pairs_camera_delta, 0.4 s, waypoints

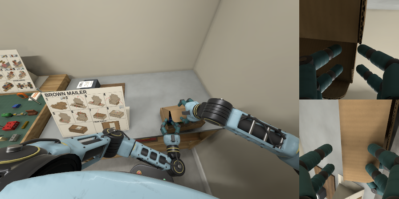R 180 60 522, -10 10 99, 15 99 -8, 53, tips 19 -33 131, 19 36 131, -19 36 131, -19 -33 131. L 116 131 582, 2 -77 64, -100 1 3, 23, tips 19 20 131, 19 -19 131, -19 -18 131, -19 20 130. Base. Camera 1434, 0 -62 -79

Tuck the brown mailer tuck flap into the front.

R: position x=+0 y=-1 z=+2 rotation rx=+0.1 ry=+0.1 rz=+0.2 grip=-3 thumb thumb_x=+0 thumb_y=-1 thumb_z=+0 index index_x=+0 index_y=-2 index_z=+0 middle middle_x=+0 middle_y=-3 middle_z=+0 | L: position x=-70 y=+11 z=-14 rotation rx=-5.7 ry=+2.8 rz=+2.1 grip=+1 thumb thumb_x=+0 thumb_y=+1 thumb_z=+1 index index_x=+0 index_y=-1 index_z=+0 middle middle_x=+0 middle_y=-2 middle_z=+0 ring ring_x=+0 ring_y=+1 ring_z=+1 | base forward=+0 left=+0 turn_left=+0.0
